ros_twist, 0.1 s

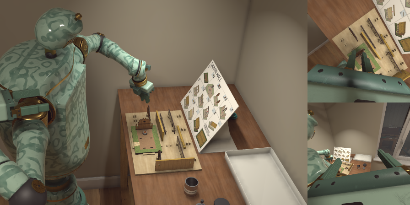R 108 -295 624, 84 53 -8, 53 -82 20, 110. L 327 400 184, 17 26 -95, 85 -53 1, 18. Base. Camera 500 -1187 1276, -7 82 -57, 99 11 5

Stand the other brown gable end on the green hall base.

right_twist: {linear: {x: 0.000, y: 0.000, z: 0.000}, angular: {x: 0.00, y: 0.00, z: 0.00}}
right_gripper: {position: 0.110}
left_twist: {linear: {x: 0.015, y: 0.090, z: 0.006}, angular: {x: 0.02, y: 0.05, z: 0.73}}
left_gripper: {position: 0.018}
cmd_vel: {linear: {x: 0.000, y: 0.000}, angular: {z: 0.00}}
